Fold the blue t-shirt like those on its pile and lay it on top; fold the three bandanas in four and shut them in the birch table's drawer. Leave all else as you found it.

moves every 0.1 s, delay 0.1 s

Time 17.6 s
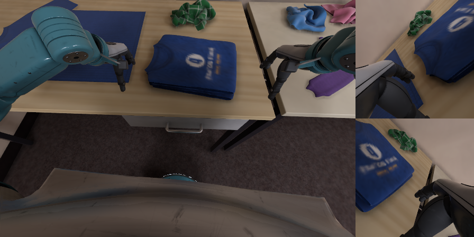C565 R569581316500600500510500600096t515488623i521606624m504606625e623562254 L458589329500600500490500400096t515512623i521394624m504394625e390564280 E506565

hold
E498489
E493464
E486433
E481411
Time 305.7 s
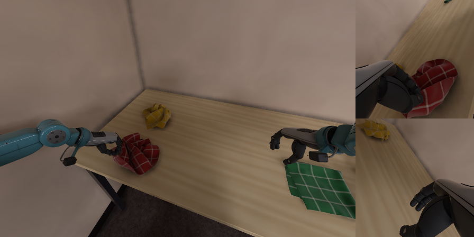C540 R587598315500600500491500600043t515518624i521576625m504577626e636545234 L438613333506600507428509431000t516457622i519446624m504445624e374557257 E500540

L509461509503494496500
L509462508503493497500
L509461508503493497500e500488504
L510461508504493496500
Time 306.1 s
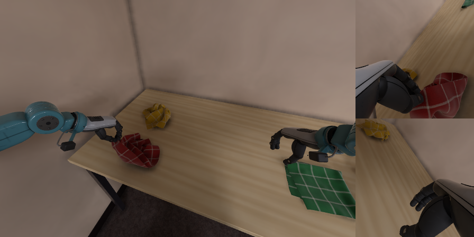C540 R587598315500600500491500600043t515518624i521576625m504577626e636545234 L441598336509599511435515426000t516457622i519446624m504446624e374553258 E500540

L511461508506493496500
L511462507507493496500
L511462507507494495500
L511462507507494495500
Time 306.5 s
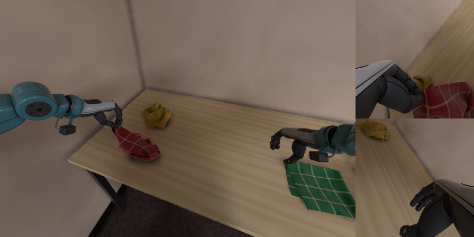C540 R587597315500600500491500600043t515518624i521576625m504577626e636545234 L446582339514597521444525421000t516457622i519446624m504446624e375550260 E500540

L511462507507493496500
L511461507507493496500
L511462507507493495500
L511462507507493495500e506490510
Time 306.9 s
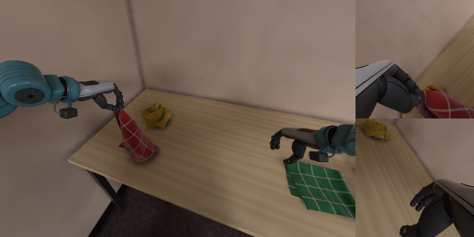C540 R587597315500600500491500600043t515518624i521576625m504577626e636545234 L451565343517593532453536419000t517457622i519446624m504447624e376547264 E500540

L512462506508493496500e507489511
L512461506508494496500e508489512
L512462505508494496500
L512462505509494497500
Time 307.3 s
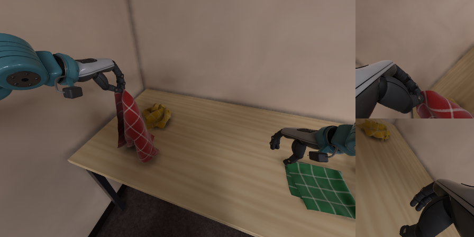C540 R587597315500600500491500600043t515518624i521575625m504577626e636545234 L456549346520588543464548420000t517457622i519446624m504447624e380542269 E500540

L514462504509494497500
L514462504509495497500
L514463504509495497500
L514463504509494497500
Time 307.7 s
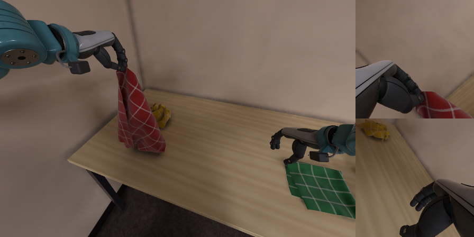C540 R587597315500600500491500600043t515518624i521576625m504577626e636545234 L461533348519581556472559424000t517457622i519446624m504447624e385538275 E500540

L514463504509494496500
L514462504509495497500e516485513
L514462504509495497500e517483512
L514462503509495498500e520481512
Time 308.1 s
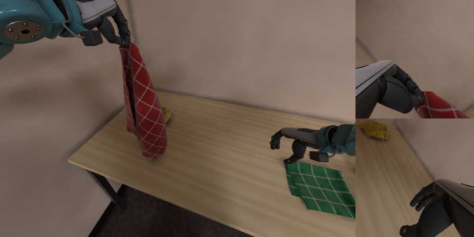C540 R587597315500600500491500600043t515518624i521576625m504577626e636545234 L468515350518571568482570431000t517458623i519446624m504447624e393532281 E500540

L515463501509495498500e519483511
L515463501509496498500e520482510
L514464501509496498500
L512470500508496499500
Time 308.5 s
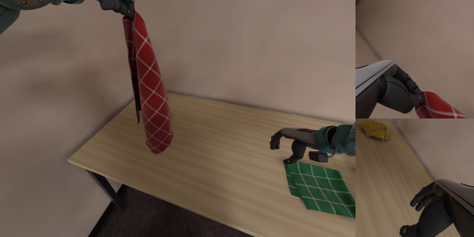C540 R587597315500600500491500600043t515518624i521576625m504577626e636545234 L473501351515563576488578438000t517458623i519446624m504447624e401525285 E500540

L509478500505497499500
L505489500503499499500
L501496500
hold
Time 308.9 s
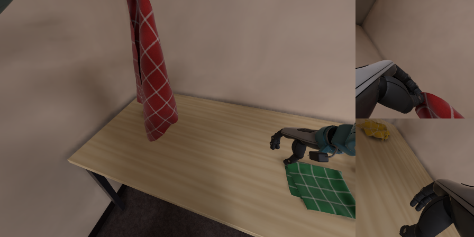C540 R587597315500600500491500600043t515518624i521576625m504577626e636545234 L476493351513557581491582443000t517458623i519446624m504447624e404522287 E500540

hold
hold
hold
hold
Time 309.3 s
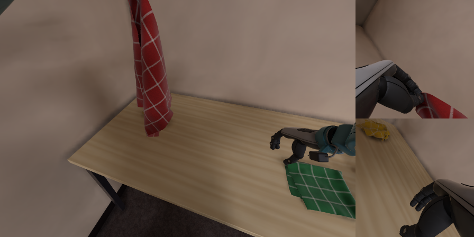C540 R587597315500600500491500600043t515518624i521576625m504577626e636545234 L476493352514557581491582444000t517458623i519446624m504448623e404522286 E500540

hold
hold
B499499495
B496498482
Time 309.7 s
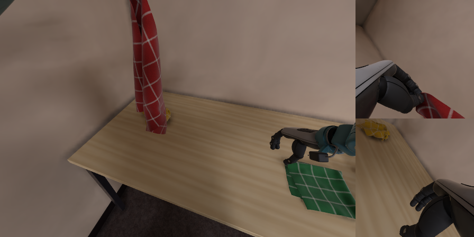C540 R587597315500600500491500600043t515518624i521576625m504577626e637545233 L476493352514557581491582444000t517458623i519446624m504448623e405522287 E500540

B492497464
B488496449
Li501515494 B486495439
B485495435
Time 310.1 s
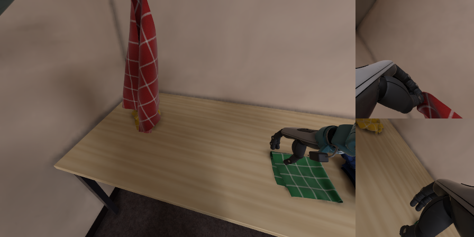C540 R587597315500600500492500600043t515518624i521576625m504577626e637545229 L476493352514557581491582443000t517458623i519446624m504448623e407522288 E500540

Lt501479490 B485495436
Lt501479490 B487496443
Li497515493m501505498 B490497455
B493498470
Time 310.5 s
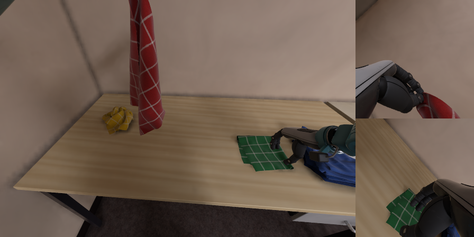C540 R587597315500600500491500600043t515518624i521576625m504577626e637545232 L476493351513557581491582444000t517457623i523447624m504449623e405522288 E500540

L498501502
Lt501479490m500505498
hold
hold
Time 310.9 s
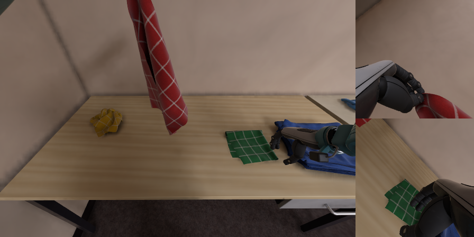C540 R587597315500600500491500600043t515518624i521576625m504577626e637545234 L476493352513557581491582444000t517457622i525448624m505449623e405522286 E500540

hold
Li495514494
hold
hold
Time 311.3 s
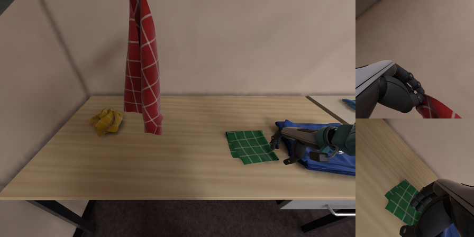C540 R587597315500600500491500600043t515518624i521576625m504577626e636545234 L476493352514557581491582444000t516457622i523448625m504449623e404522286 E500540

Lt502479490i497515493m500505498
hold
hold
hold
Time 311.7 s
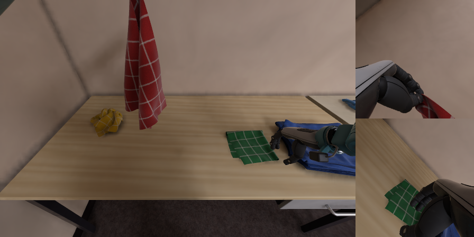C540 R587597315500600500491500600043t515518624i521576625m504577626e636545234 L476493352514557581491582444000t515457622i522448625m504449623e404522286 E500540

hold
R499499501501502502500i500501500
R497497502502504505500t500499500 L500500501500499500500
R495496504503506508500i500501500 L501500502
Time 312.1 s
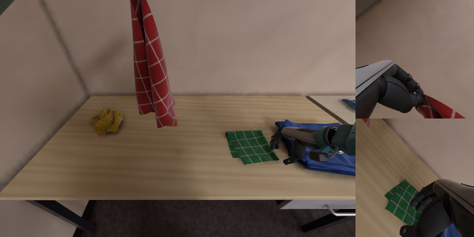C540 R587597315498600501493499600044t515517624i521576625m504577626e636545233 L476493352514557581491582444000t515457622i522448625m504449623e405522287 E500540

R494495505503508509500i500501500m500501500 L501500502500498500500
R493494506503509510500 L501500502500498500500
R493494506504509511500t501499500i500501500 L501500503500498500500
R493495505504509511500 L501500503500498500500
